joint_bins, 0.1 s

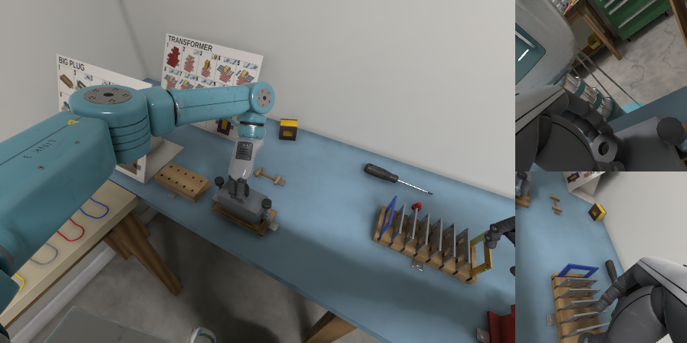R joints 78 94 -83 130 80 -46 9, 380 -337 192, 1 0 -100, 87 50 1, 18, tips 15 24 124, 15 70 125, 7 43 74. L joints 84 16 -97 54 113 -104 -136, 462 155 106, 0 0 -100, 100 9 0, 30, tips 15 -24 124, 24 -68 126, 6 -69 125. Torso joints 382. Base. Head 15 48. Camera 120 21 577, 65 17 -74, 26 -97 0

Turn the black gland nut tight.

128 128 128 128 128 128 128 49 128 128 128 128 128 128 128 128 128 126 134 132 131 132 134 144 44 128 133 129 128 125 128 128 126 128 128 128 128 128 128 128
